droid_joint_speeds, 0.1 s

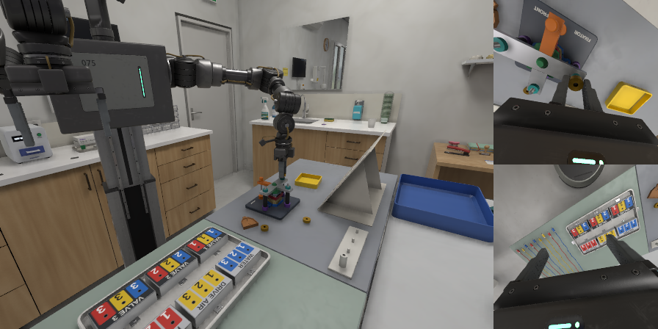R joints 139 12 -134 117 -43 31 -172, 459 -140 387, 0 0 -100, 0 100 0, 110. L joints 76 74 -99 105 -69 -10 151, 391 511 115, 0 0 -100, -51 86 0, 26. Torso joints 885. Camera 1003 -117 465, -76 55 -33, 60 80 -3

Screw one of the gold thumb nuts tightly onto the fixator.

[0.00, 0.00, 0.00, 0.00, 0.00, 0.00, 0.00, 0.00, 0.00, 0.00, 0.00, 0.00, 0.00, 0.00, -2.04, 1.00, 0.000]
